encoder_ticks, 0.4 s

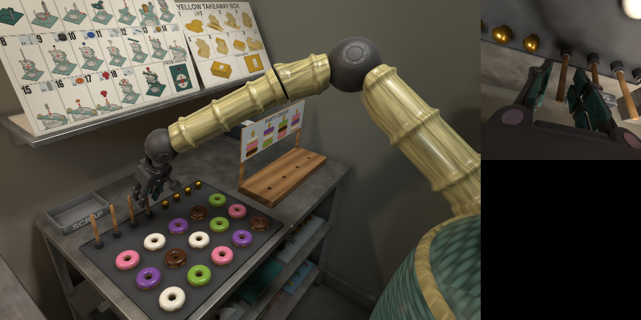R joints 125 -7 51 83 -69 -42 59, 814 286 90, 43 18 -89, -37 93 0, 36. Torso joints 456. Base. Camera 30 417 647, 75 -44 -49, -48 -87 4
3473,1967,2625,2990,1258,1569,2720,36,456,0,0,2048

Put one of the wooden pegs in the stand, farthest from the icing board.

3473,1967,2625,2990,1257,1570,2720,2,456,0,0,2048
